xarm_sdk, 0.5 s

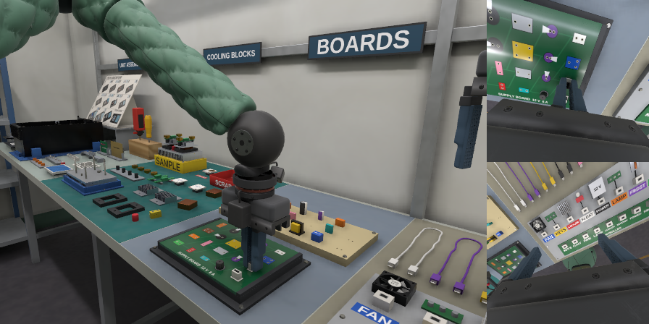R 740 8 231, 0 0 -100, 0 -100 0, 110. L 578 282 25, 0 0 -100, 29 -96 0, 8. Camera 332 -116 308, 48 85 -23, 87 -49 1
right.set_servo_cartesian([739.6, 7.7, 231.2, 179.9, 0.1, 0.0])
right.set_gripper_position(850)
left.set_servo_cartesian([577.5, 281.7, 24.9, 179.9, -0.1, 16.7])
left.set_gripper_position(61)

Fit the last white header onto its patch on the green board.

right.set_servo_cartesian([739.9, 7.6, 231.0, 179.9, 0.2, 0.0])
left.set_servo_cartesian([577.5, 281.7, 24.3, 179.9, 0.1, 16.7])
left.set_gripper_position(176)
